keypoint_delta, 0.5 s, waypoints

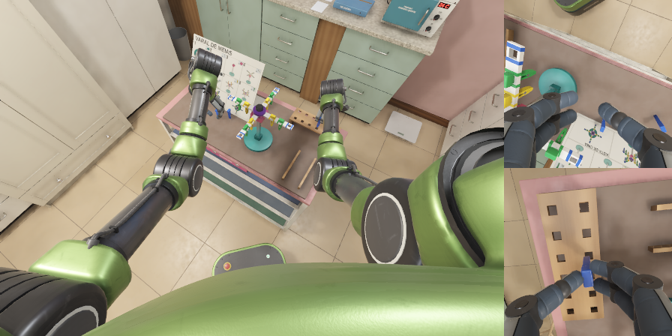R 327 782 643, 0 100 0, -54 0 -84, 8, tips 0 -13 144, 12 11 146, -12 12 146. L -152 664 568, 21 98 -2, -94 21 28, 23, tips 0 20 146, 12 -20 147, -12 -19 146. Base. Camera 934, 0 90 44, 100 0 0

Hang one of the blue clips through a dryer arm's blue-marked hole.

R379363431495500491503499504t500506498i500494498m500495498 L500500500504499499496501501t500501500i500501500m500500500 B500500500
